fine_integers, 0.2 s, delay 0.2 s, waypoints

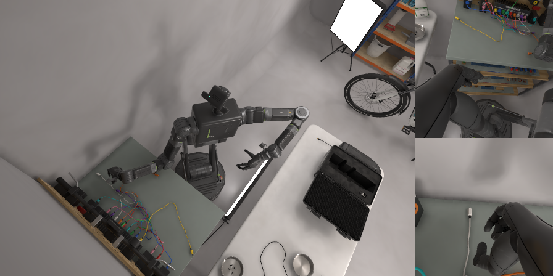R 111 -723 88, 11 -42 -90, -97 -26 0, 11, tips 17 29 106, 17 65 108, 6 44 74, -10 40 66, -21 39 59. L 235 134 258, -63 -41 -66, -71 65 27, 96, tips 15 12 123, 21 -106 124, 4 -106 125, -13 -107 122, -28 -104 102. Base. Camera 755 -456 1720, -43 24 -87, 28 95 13
11092,-72262,8758,22379,-17141,5165,1071,1707,2886,10618,1747,6540,10786,634,4373,7400,-997,4011,6569,-2142,3940,5941,23524,13391,25816,10445,-20468,1130,9600,1503,1199,12308,2110,-10567,12423,398,-10621,12530,-1255,-10690,12154,-2815,-10438,10221,0,0,0

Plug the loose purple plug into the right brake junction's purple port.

19494,-68466,6758,14362,-22394,3921,1035,1711,2823,10603,1725,6550,10806,631,4386,7428,-1001,3980,6568,-2083,3944,5981,23716,13334,25816,10433,-20446,1136,9600,1502,1199,12308,2109,-10566,12424,398,-10619,12530,-1255,-10692,12154,-2815,-10437,10222,15,33,3
